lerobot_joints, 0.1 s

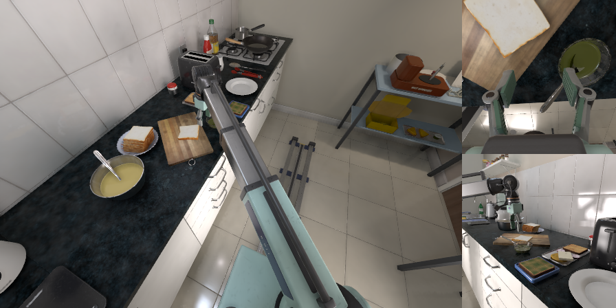R joints -47 101 167 167 4 -96 -40, 582 597 105, 1 11 -99, 100 -4 0, 65. Torso joints 586. Base. Camera 24 201 669, 57 25 -78, 41 -91 0
{"j1.pos": -47.1, "j2.pos": 101.2, "j3.pos": 167.2, "j4.pos": 167.2, "j5.pos": 4.2, "j6.pos": -96.2, "j7.pos": -39.8, "grip.pos": 67, "t1.pos": 585.9, "forward.pos": 0.0, "left.pos": 0.0, "turn_left.pos": 0.0}

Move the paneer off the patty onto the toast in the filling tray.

{"j1.pos": -49.3, "j2.pos": 100.5, "j3.pos": 184.9, "j4.pos": 184.9, "j5.pos": 3.2, "j6.pos": -98.6, "j7.pos": -58.7, "grip.pos": 67, "t1.pos": 585.9, "forward.pos": 0.0, "left.pos": 0.0, "turn_left.pos": 0.0}
